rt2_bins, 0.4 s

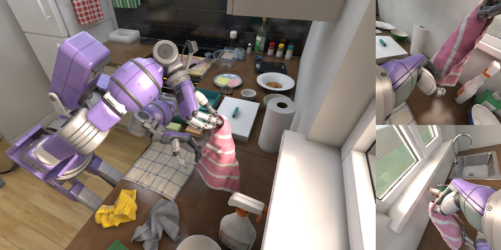R 657 -71 382, 76 16 -63, 3 -98 -21, 0, tips 16 42 124, 22 52 126, 4 46 125, -13 46 122. L 581 -70 185, 60 -56 -58, -68 -73 0, 33, tips 15 -23 124, 21 -71 126, 4 -71 125, -13 -71 121. Base. Camera 724 -506 754, -24 71 -66, 96 29 -5

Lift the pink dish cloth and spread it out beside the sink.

0 128 128 128 128 128 128 255 128 128 128 128 128 128 128 128 128 128 128 128 143 116 127 128 129 129 167 128 128 128 128 128 128 128 128 128 128 128 128 128 128 128
